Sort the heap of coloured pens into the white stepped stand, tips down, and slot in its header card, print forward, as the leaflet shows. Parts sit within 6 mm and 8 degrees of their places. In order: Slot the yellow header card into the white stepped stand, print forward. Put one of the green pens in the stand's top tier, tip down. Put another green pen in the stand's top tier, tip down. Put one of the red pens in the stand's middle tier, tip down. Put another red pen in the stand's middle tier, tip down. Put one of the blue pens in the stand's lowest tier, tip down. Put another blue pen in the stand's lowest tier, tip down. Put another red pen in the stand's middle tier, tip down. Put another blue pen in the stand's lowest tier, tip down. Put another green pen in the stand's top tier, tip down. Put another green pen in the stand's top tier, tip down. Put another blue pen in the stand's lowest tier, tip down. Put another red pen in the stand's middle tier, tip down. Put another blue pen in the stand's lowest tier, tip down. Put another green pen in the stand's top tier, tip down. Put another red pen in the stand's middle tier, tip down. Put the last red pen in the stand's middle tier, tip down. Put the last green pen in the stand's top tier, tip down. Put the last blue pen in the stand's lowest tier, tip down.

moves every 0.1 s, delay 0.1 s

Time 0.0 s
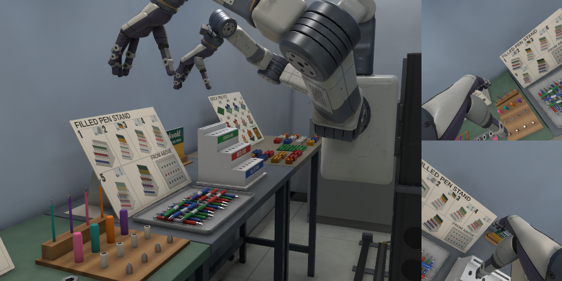C510 R484518598500600500409500541096t515488623i521606624m504606625r487607622l472604602e558505644 L465504477500600500591500459096t515512623i521394624m504394625r487393622l472396602e542494419

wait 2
Ri501500500r500489501l500498501
Ri502500500m501500500r500458494l502476507
Rm502500500r502436467l506446496
Rm502500500r503449447l507439468
Ri501500500r502476456l505460455
Rl501489465
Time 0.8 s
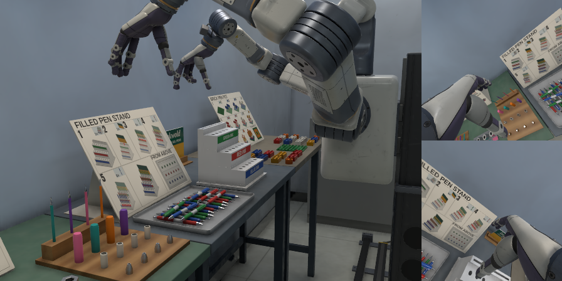C510 R484518598500600500409500541096t515488623i523606624m506606625r489543591l477550598e558505644 L465504477500600500591500459096t515512623i521394624m504394625r487393622l472396602e542494419

Rl500501483
Rr500500498l500501494
Rr500501496l501500497 Lm500502500
Li498500500m500519499r500511501l500502501
Rr500500498 Li496500500m500544485r500542494l502524507
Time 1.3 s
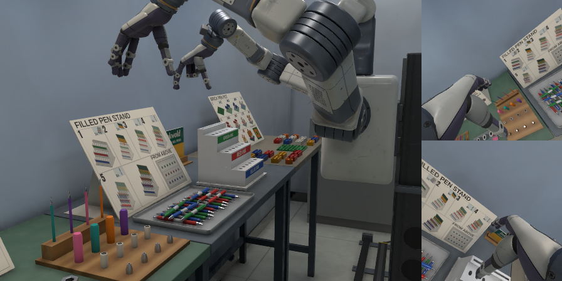C510 R484518598500600500409500541096t515488623i524605624m506606625r490540569l478539561e558505644 L465504477500600500591500459096t515512623i521394624m504394625r487393622l472396602e542494419

Rr500500499 Li495500500m501555462r502564467l506554496
Lm502542456r503552448l507561468
Li498500500m502518468r502524456l504538454
Lm501504487l502512463
Lm501501494r500500495l500500483
